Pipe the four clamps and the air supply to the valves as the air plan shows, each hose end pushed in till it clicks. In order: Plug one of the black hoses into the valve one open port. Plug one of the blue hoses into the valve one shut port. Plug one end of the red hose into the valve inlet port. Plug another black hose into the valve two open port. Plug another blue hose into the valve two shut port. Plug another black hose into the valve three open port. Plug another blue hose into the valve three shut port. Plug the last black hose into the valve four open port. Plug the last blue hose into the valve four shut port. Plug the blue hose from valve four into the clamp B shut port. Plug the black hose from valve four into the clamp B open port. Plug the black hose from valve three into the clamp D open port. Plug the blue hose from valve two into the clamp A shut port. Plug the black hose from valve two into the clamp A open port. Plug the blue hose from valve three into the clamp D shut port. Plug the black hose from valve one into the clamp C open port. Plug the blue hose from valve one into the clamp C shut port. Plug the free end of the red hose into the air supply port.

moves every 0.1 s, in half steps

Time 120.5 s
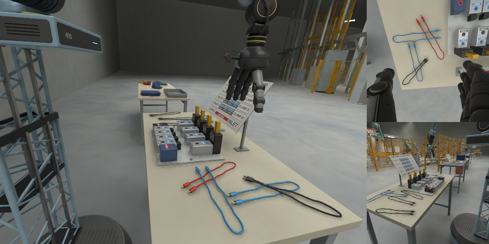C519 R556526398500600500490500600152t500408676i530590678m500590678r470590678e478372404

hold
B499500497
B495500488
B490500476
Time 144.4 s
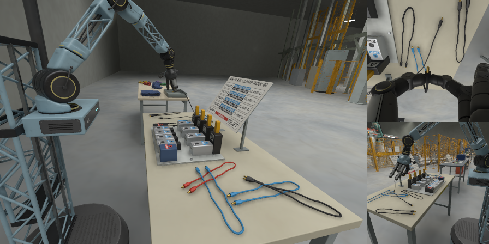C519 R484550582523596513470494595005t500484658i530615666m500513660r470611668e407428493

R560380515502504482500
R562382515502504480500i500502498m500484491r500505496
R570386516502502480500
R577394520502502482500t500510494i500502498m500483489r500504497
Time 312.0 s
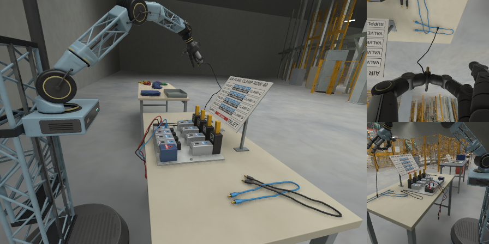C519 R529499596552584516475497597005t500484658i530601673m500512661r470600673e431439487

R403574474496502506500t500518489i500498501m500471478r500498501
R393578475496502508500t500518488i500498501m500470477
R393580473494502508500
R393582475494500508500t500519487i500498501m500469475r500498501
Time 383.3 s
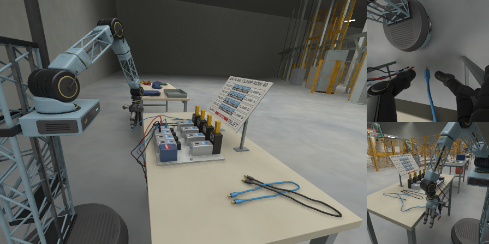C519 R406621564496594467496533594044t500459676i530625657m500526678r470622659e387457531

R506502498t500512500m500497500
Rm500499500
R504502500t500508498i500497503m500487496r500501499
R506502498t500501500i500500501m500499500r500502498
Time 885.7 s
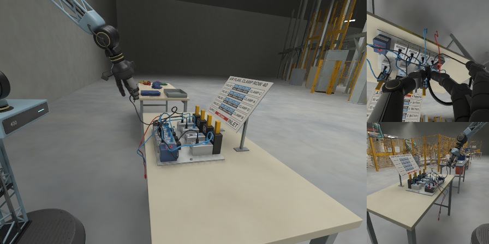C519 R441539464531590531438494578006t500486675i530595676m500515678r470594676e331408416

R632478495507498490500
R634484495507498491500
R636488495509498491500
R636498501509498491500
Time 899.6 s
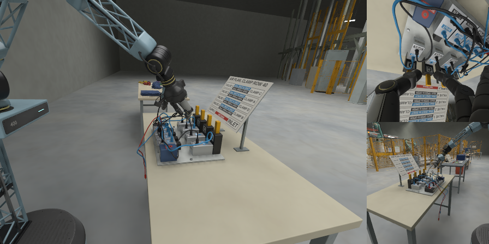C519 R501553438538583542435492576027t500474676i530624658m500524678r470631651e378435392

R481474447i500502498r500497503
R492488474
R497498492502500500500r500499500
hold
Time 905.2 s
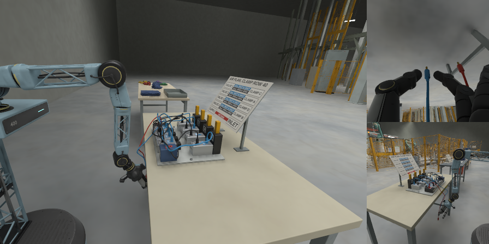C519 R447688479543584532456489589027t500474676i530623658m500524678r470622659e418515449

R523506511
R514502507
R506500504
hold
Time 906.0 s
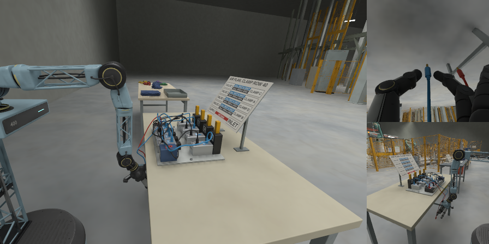C519 R452689481543584532456488589027t500474676i530623658m500524678r470622659e419516449

hold
hold
hold
hold
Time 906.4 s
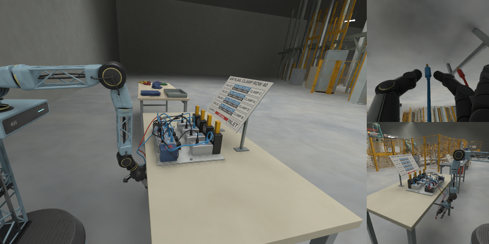C519 R452689481543584532456488589027t500474676i530623658m500524678r470622659e419516449

R496498498501500492500
R492494497503500486500e499510508
R492496497503500490500
hold
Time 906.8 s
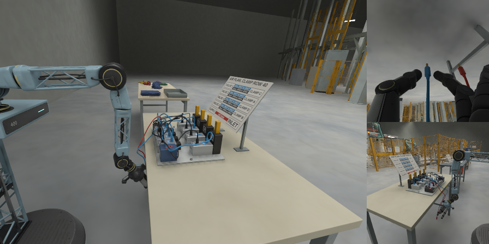C519 R451689481548581533456490589027t500474676i530623658m500524678r470622659e418517450

R500500500500500498500
hold
hold
hold
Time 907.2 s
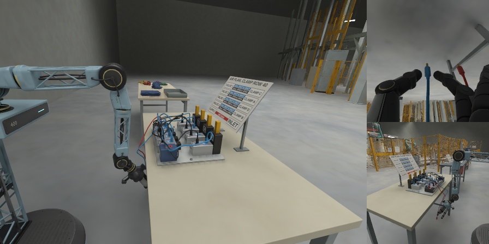C519 R451688481549581533456490589027t500474676i530623658m500524678r470622659e418517450

Ri500502498m500498500r500503498
Rt500504500m500495500
Rm500495500
Rt500505500i500502498m500494500
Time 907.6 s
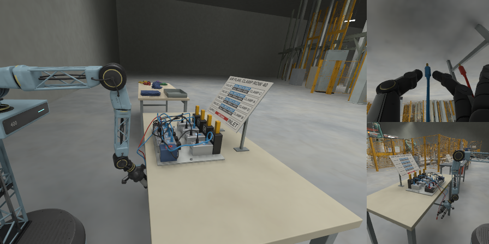C519 R451688481549581533456490589021t500476676i530623659m500520678r470624657e418517450

Rt500504500m500494500
Rt500504500m500494500
Rt500504500m500494500
Rt500499500m500499499
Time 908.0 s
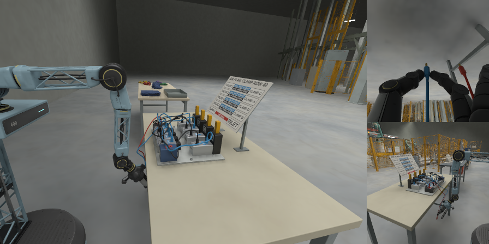C519 R451688481549581533456490589012t500480676i530622660m500515679r470625657e418517450

Rt500510496i500501499m500483492r500497502
Rt500523490i500498502m500465481r500493506
Rt500533482i500494504m500453468r500492506
Rt500532483i500492506r500492506
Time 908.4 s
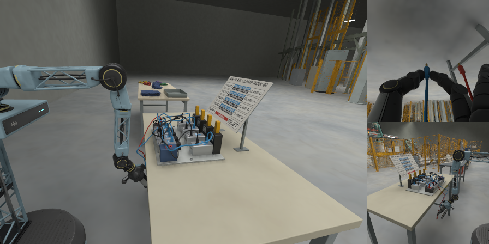C519 R451688481549581533456490589006t500482675i530618663m500512677r470619662e418517450

Ri500493506m500454469r500492506
Ri500497502r500492505
Ri500499501r500492505
Ri500497502r500492505
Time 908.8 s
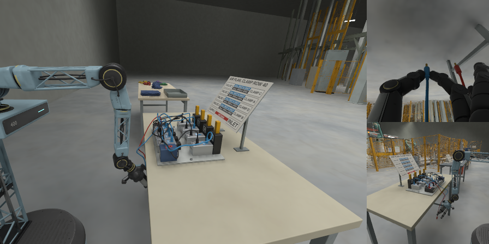C519 R451688481549581533456490589006t500483675i530610669m500512677r470609668e418517450

Ri500496503r500492504
Ri500497502r500492504
Ri500499500r500493504
hold
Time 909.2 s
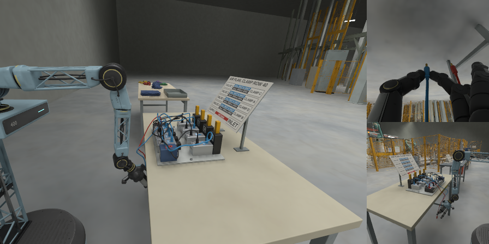C519 R451688481549581533456490589006t500483675i530606672m500512677r470600673e418517450

Ri500499500r500496503
Ri500495503r500496502
hold
Ri500495503
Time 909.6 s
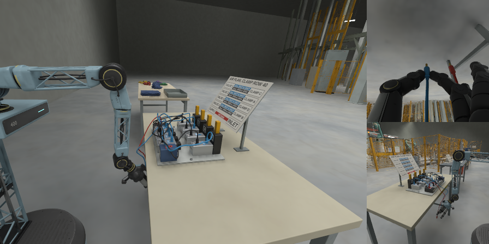C519 R451688481549581533456490589006t500483675i530603673m500512677r470595676e418517450

hold
hold
hold
hold
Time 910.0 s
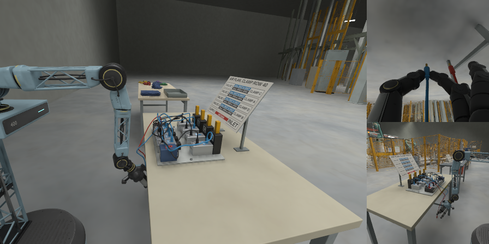C519 R451688481549581533456490589006t500483675i530600675m500512677r470594676e418517450

R490496499
R480492495
R463486490
R449480487
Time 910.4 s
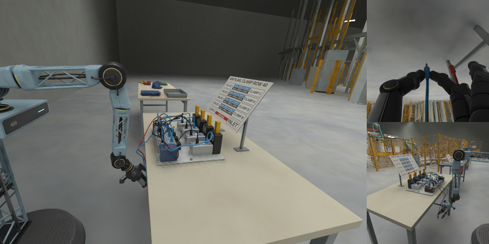C519 R446687480549581533456490589006t500483675i530600675m500512677r470594676e418516451

R435474484
R427468481e496474502
R429454481498498504500e492456503
R437440484495498508500e490432495
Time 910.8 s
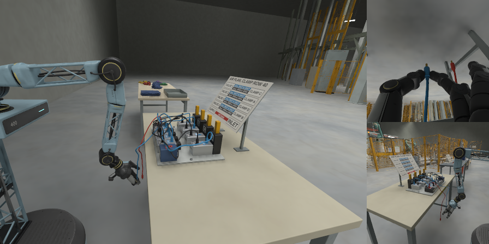C519 R431679476548581533455490589006t500483675i530600675m500512677r470594676e417509452

R449422489491496513500e483404483
R457408491489496517500e471382486
R465402492489494517500
R472404494487496517500
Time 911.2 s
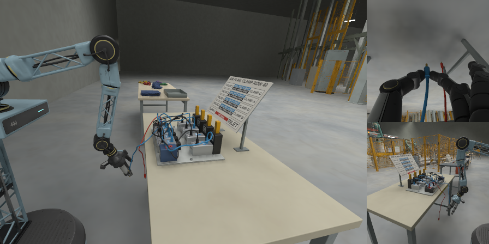C519 R421661474539588529453492588006t500483675i530600675m500512677r470594676e411486450

R476406494487496519500
R478404495487496519500
R478402493485496517500
R482400495485498515500
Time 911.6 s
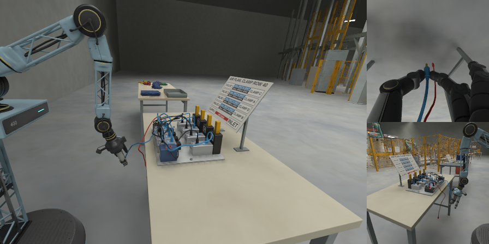C519 R416643472528593522452494588006t500483675i530600675m500512677r470594676e397460451

R492398499487498513500
R502396496489498509500
R516390497492498503500
R526382500494498498500
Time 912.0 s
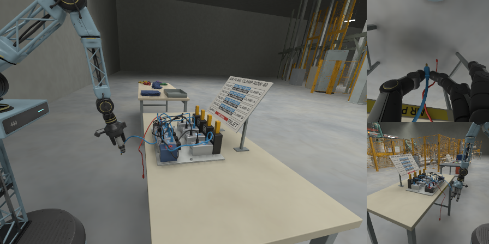C519 R415618471522597514451498587006t500483675i530600675m500512677r470594676e379439448

R536378500494496496500
R542376501496496494500
R544376501496498494500
R544376499496498494500e410444472
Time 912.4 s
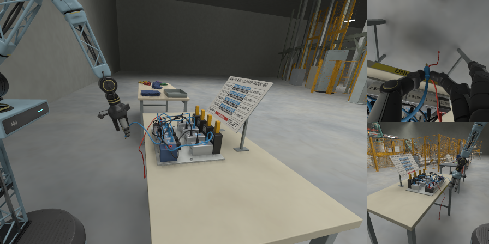C519 R423592471525596512449503586006t500483675i530600675m500512677r470594676e359422440

R544376499495496492500
R542376501495496492500
R542376499496498494500
R542380499498498494500
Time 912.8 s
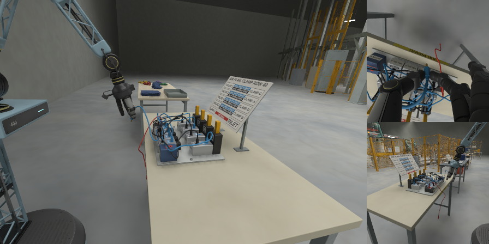C519 R432565471529595510447508584006t500483675i530600675m500512677r470594676e341413433

R538392500498498494500
R532408500498498494500
R524434500
R516458501498500498500
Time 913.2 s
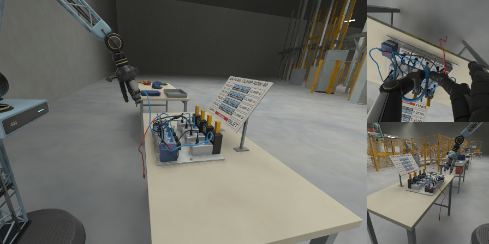C519 R439545471533594509446511583006t500483675i530600675m500512677r470594676e332410429

R508480499
hold
R500500500
hold
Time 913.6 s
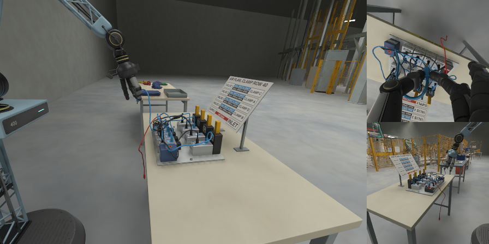C519 R440543471533594508446512583006t500483675i530600675m500512677r470594676e331409429

hold
hold
hold
hold
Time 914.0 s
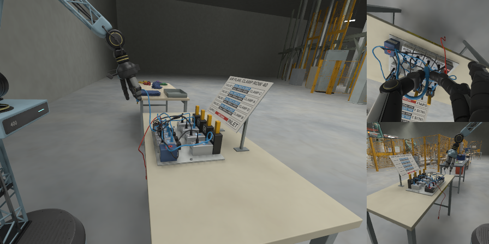C519 R440543471533594508446512583006t500483675i530600675m500512677r470594676e331409429

hold
hold
hold
hold
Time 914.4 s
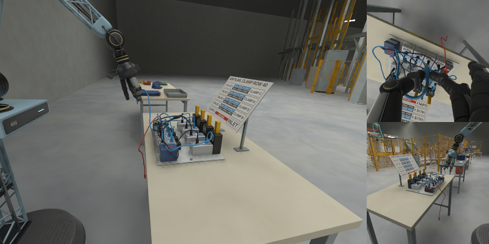C519 R440543471533594508446512583006t500483675i530600675m500512677r470594676e331409429

hold
hold
hold
hold
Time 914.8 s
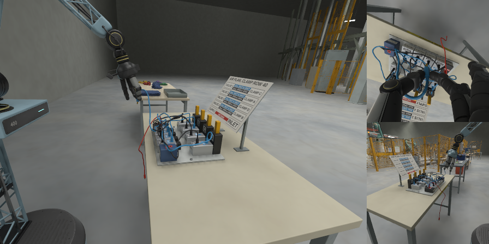C519 R440543471533594508446512583006t500483675i530600675m500512677r470594676e331409429

hold
hold
hold
hold
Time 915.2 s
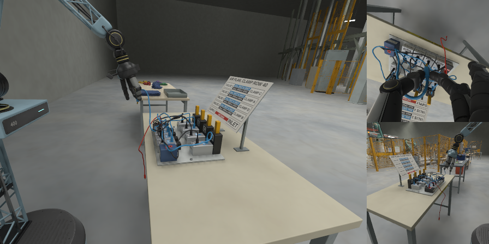C519 R440543471533594508446512583006t500483675i530600675m500512677r470594676e331409429

R516498499502498500500
R536496496504496500500
R562496492508494499500
R586494490510492497500
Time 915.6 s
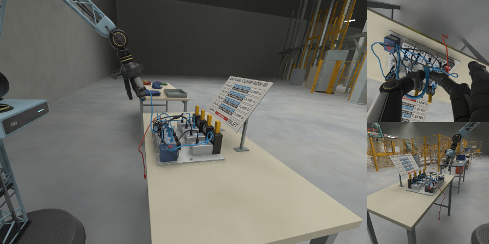C519 R447542470533594512444509582006t500483675i530600675m500512677r470594676e336411428

R610492489512492497500
R625492488516490497500
R631492487516488497500
R631494487516490497500e598548468
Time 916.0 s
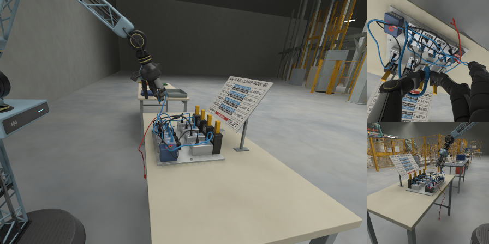C519 R473540468532592523438502578006t500483675i530600675m500512677r470594676e355418423

R630502494518490495500e600556467
R630510500518490495500
R626518502516490495500
R619528506516490493500
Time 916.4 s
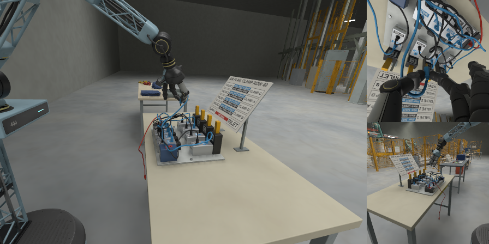C519 R500542468531588535432495573006t500483675i530600675m500512677r470594676e377432417

R601542510514492493500
R583556511510496495500
R559570516506498496500
R541580519
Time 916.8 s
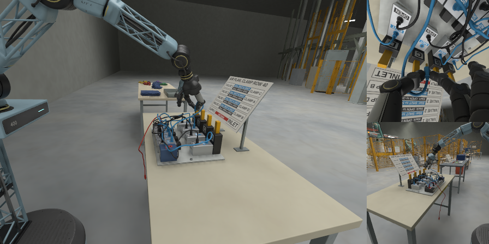C519 R519553470532585543429491570006t500483675i530600675m500512677r470594676e394449413

R529582518502500498500e543554509
R525580516e539552512
R519574513e533546508
R514562507
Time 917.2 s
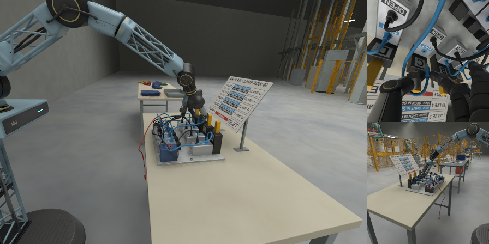C519 R525570474532584543429491570006t500483675i530600675m500512677r470594676e403460415

R510546503
R508534503
R506522502500500498500
R504514500
